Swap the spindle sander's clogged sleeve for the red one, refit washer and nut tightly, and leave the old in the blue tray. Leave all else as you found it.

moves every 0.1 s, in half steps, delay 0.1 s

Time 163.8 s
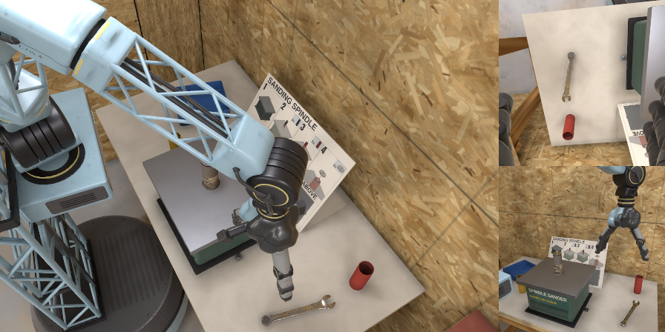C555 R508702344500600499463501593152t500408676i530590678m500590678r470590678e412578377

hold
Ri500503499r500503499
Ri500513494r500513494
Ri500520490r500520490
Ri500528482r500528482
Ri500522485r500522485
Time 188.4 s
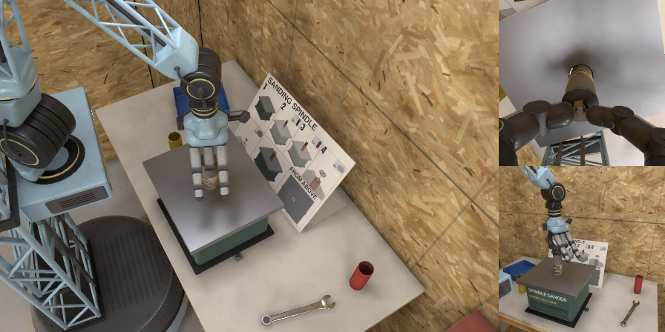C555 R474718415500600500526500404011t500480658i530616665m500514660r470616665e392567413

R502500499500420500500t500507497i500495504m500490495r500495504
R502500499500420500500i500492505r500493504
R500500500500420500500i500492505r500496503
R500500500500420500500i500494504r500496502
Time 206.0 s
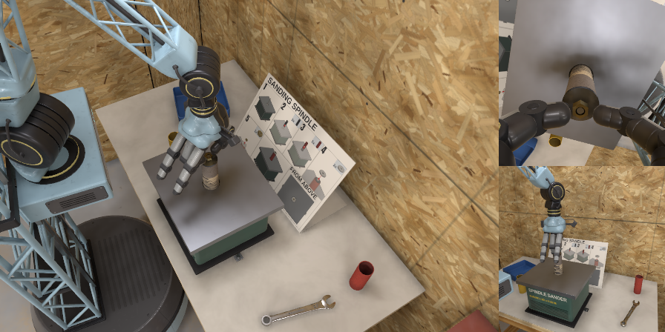C555 R474717415500600500430500429022t500476658i530625657m500522660r470625657e391567414

hold
hold
hold
hold
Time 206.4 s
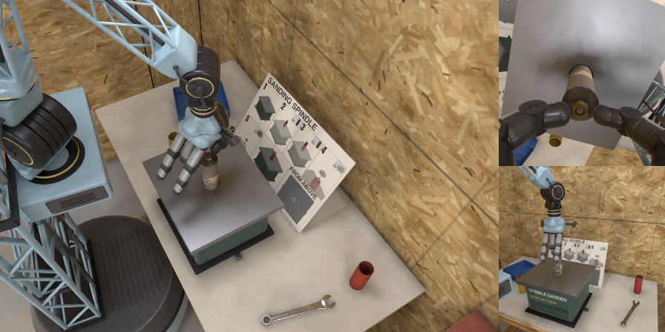C555 R474717415500600500430500429022t500476658i530625657m500522660r470625657e391567413

hold
Re500502491
hold
hold
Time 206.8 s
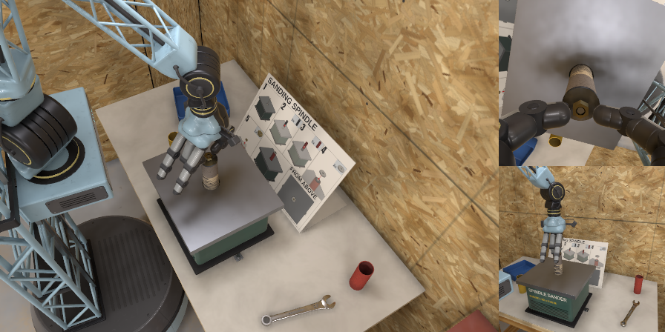C555 R474717415500600500430500429022t500476658i530625657m500522660r470625657e391567412

hold
hold
hold
Re501500490
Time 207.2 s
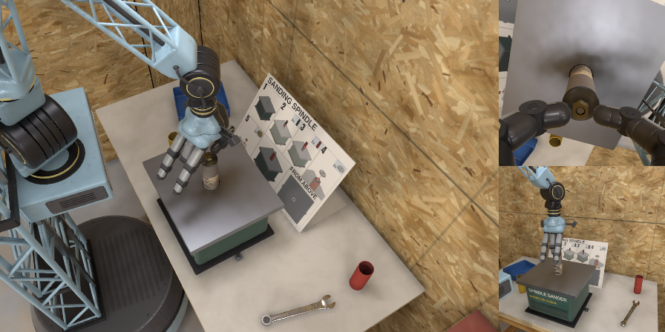C555 R474717415500600500430500429022t500476658i530625657m500522660r470625657e391567411

hold
hold
hold
Re501500490
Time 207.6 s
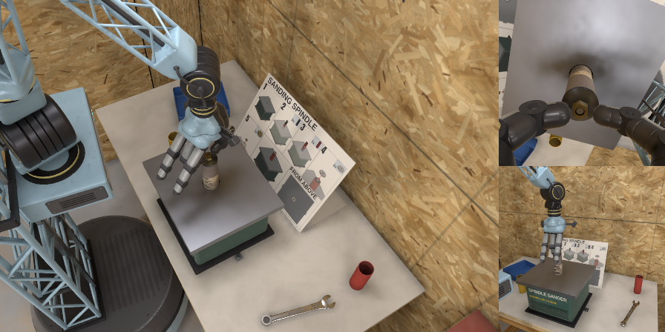C555 R474717415500600500430500429022t500476658i530625657m500522660r470625657e391567410

hold
hold
Rt500502500m500498500e502502487
R500502500500498500500t500505500m500495500
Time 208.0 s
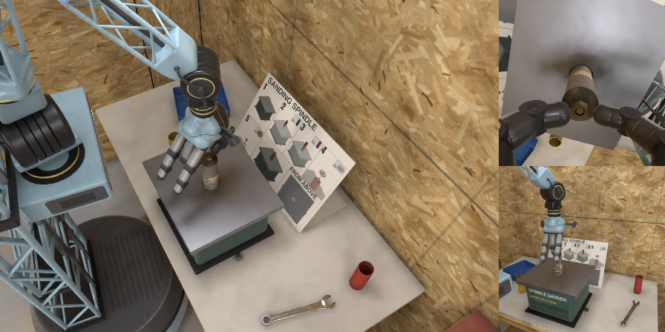C555 R474717415500600500430500429022t500476658i530625657m500522660r470625657e391567408

R501502497500496500500m500495500
R500500500500494500500t500504500m500495500
R501500502500490500500t500499500m500495500
R500500500500484500500m500495500
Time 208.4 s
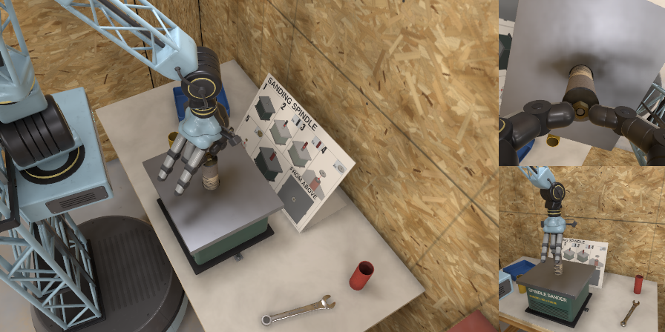C555 R474717415500600500433500425012t500481658i530625657m500516660r470625657e391567407

R499500498500468500500m500495500
R500500500500452500500t500501499i500499501m500498499
R503500501500436500500t500504498i500495504m500496497r500497503
R503500501500422500500i500493506r500494505
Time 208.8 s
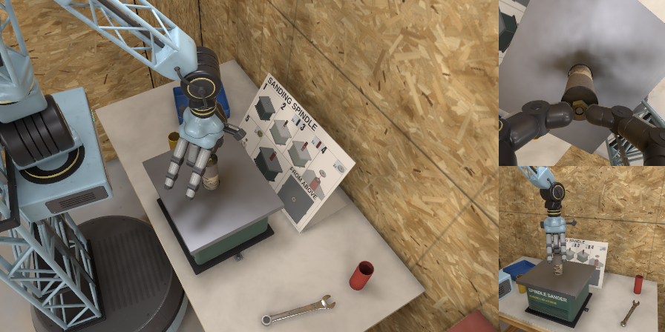C555 R474717415500600500462500407011t500479658i530624658m500514660r470624657e391567407

R503500501500416500500t500505498i500493506m500495497r500494505
R500500500500414500500i500492506m500494497r500494505e502502483
R500500500500414500500t500505498i500492506m500493497r500492506
R500500500500414500500i500492506m500492496r500492506
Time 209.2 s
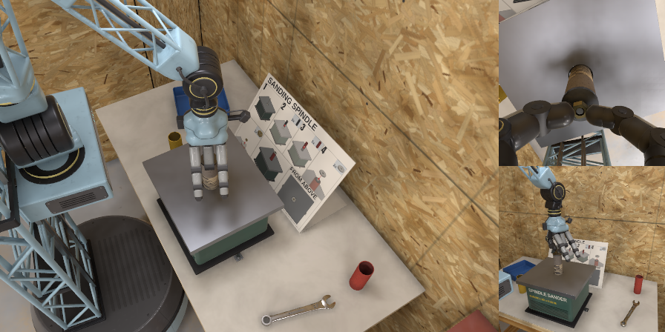C555 R475717415500600500526500403011t500480658i530614665m500514660r470617664e392568404

R500500500500412500500t500506497i500492505m500492496r500492506e503504473
R500500500500408500500i500492505m500491496r500492505
R500500500500406500500i500493504r500493504
R501500502500406500500t500506497i500492504e508510441
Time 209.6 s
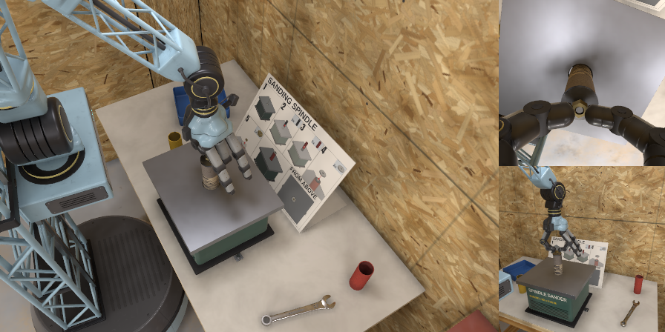C555 R475717415501600499582499442010t500480658i530605671m500513660r470606671e392568398

R500500500501404502500i500493504r500494503
R500500500501402502500i500493503r500493503
R500502500500402500500i500494503r500493503
R500502500502404499500r500494503e518534399
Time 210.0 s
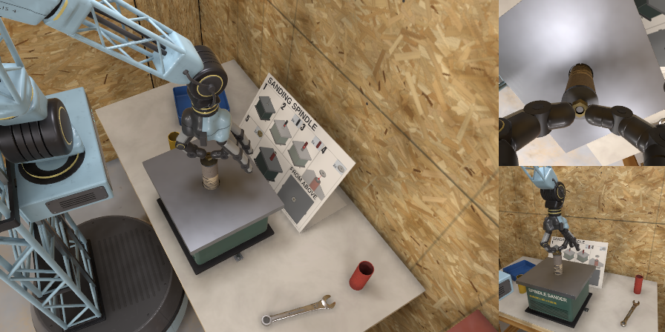C555 R475717415500600500599500512009t500481658i530597675m500513660r470599674e395572380

R499500498500404500500
R499500498500402500500
R498502501501402502500e528556393
R497502499501402502500
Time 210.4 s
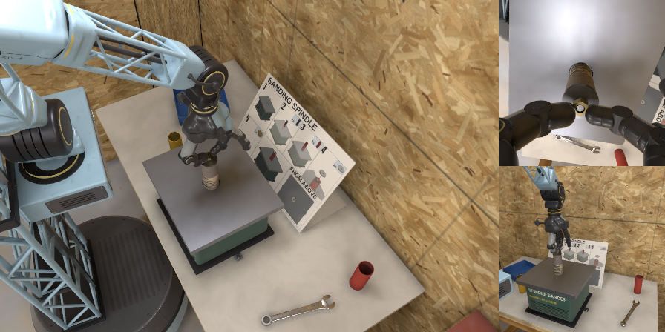C555 R475717416501600500565500576009t500481658i530595676m500514660r470596676e399582358

R497502499500402500500
R496502500500402500500
R495502498498404501500e538572415
R496502497498404501500
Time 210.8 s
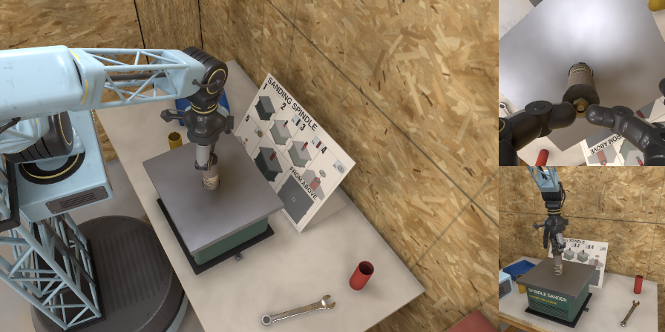C555 R475717416501600500497500600009t500482658i530595676m500515661r470596676e405597338

R496502497499402503500
R495502496499402503500
R495502496500402500500
R495502496500404500500
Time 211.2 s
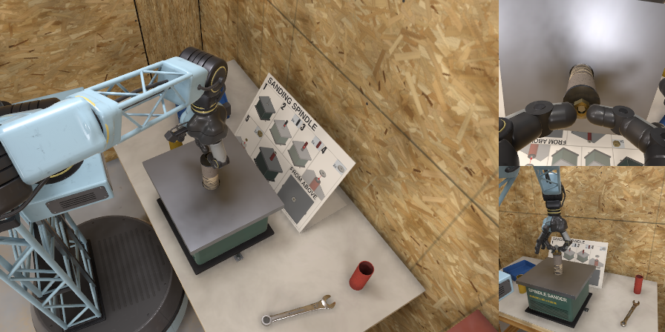C555 R474717416501600500431500572009t500482657i530595676m500515661r470596676e413613324

R498502496498408501500
R499502498498416501500
R499500498500426500500e529562470
R499500498500440500500
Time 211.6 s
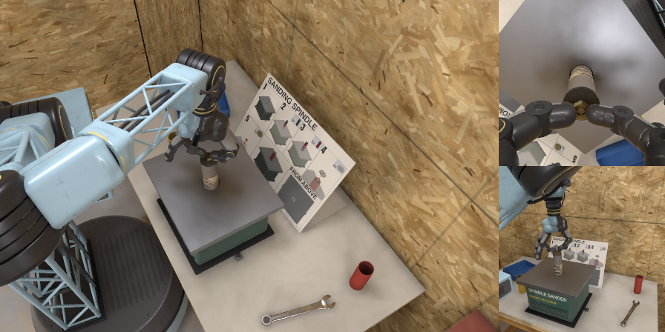C555 R474717415501600500401501516009t500482658i530595676m500514661r470596676e419628315

R499498498498454501500
R499496498498462501500
R499494498500462500500
R499494498500462500500
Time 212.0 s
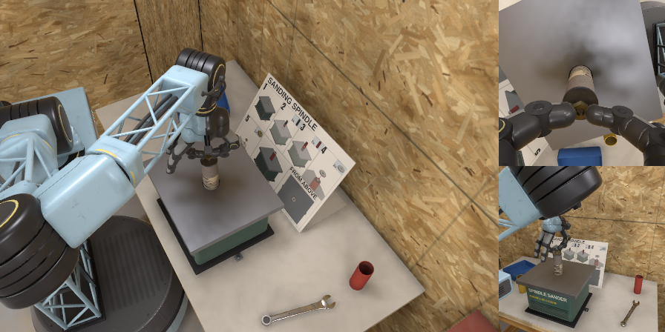C555 R474716415500600500401500483009t500481658i530595676m500514661r470596676e422635313

R500494500500462500500e515534490
R500492500500468500500e523548487
R500492500500476500500e519542489
R500496500500486500500
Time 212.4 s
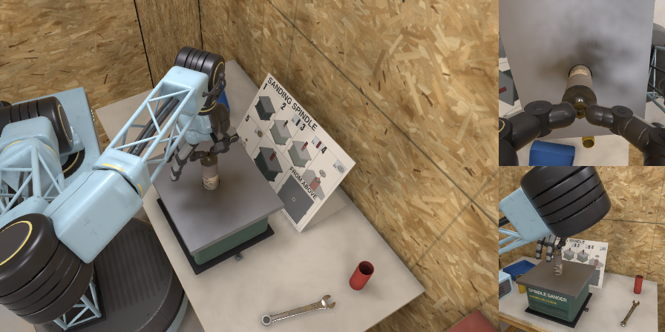C555 R474714415500600500408501460009t500481658i530595676m500514661r470596676e425643310

hold
Rt500504498m500492496r500499500
Rt500503499m500495497
Rt500502499i500504498r500503498
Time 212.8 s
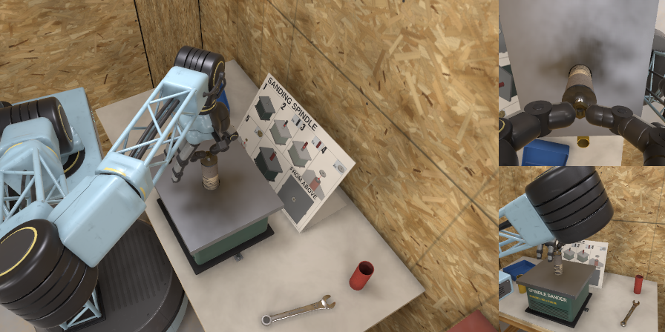C555 R474714415500600500409500458009t500481658i530595676m500514661r470594676e426644310

Ri500507497r500507497e510518497
Ri500508496m500496498r500508496e518538492
Ri500506497r500506497e527550494
Re524548494
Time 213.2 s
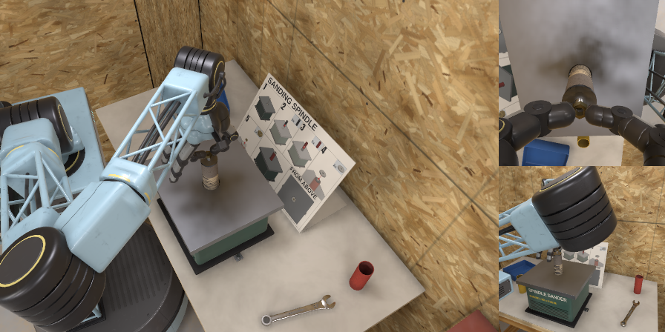C555 R474714415500600500409501458009t500481658i530602673m500513660r470602673e429651309

Re524544498
Ri500502499r500502499e524546498
Re524548498
Re526548502
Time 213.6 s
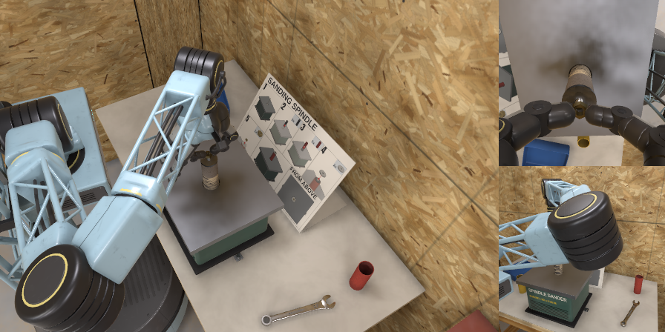C555 R474714415501600501409501458009t500481658i530604672m500513660r470604672e434661308

Re525544504
R499492498e525548504
R500474496e520530507
R499466489t500503498e503506501
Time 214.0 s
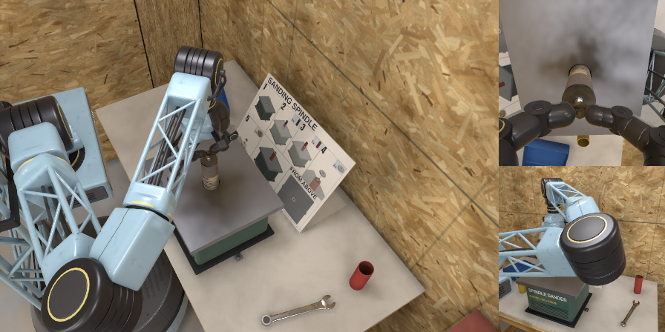C555 R474712415501600500409501458009t500481658i530605672m500513660r470604671e438670308

R498478480498498501500i500499500m500495498r500499501
R496502463i500498501m500496498r500496502
R497532445500498500500i500497501r500497502
R494554430500496500500i500499500r500499500
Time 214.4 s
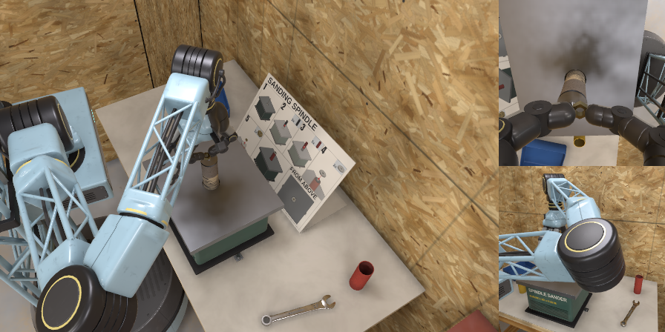C555 R473712407500600500410500457009t500481658i530603672m500514660r470602673e432674304

R493566421500494500500r500501499e425580455
R493570417500494500500m500495497r500500499e420584462
R492572415498496501500t500504498i500497502m500494497r500497501
R493568421497496499500i500495503m500493496r500495503e419574474
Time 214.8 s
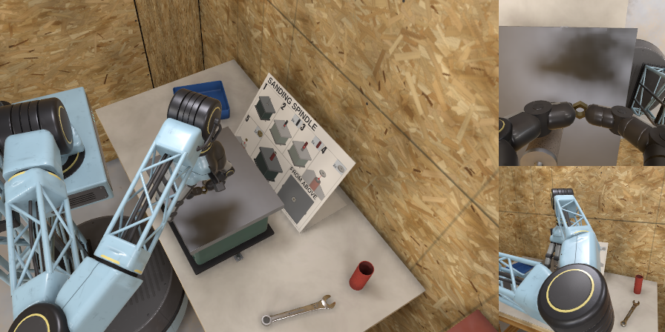C555 R471729387500600501412500453009t500481658i530601673m500514660r470601673e414691295

R494560435497496499500t500505497i500494503m500492496e429568479
R494554448t500506497r500496503e446572489
R498550467497498499500i500497501r500497502e470578498
R500550484i500498501m500491495e488578507
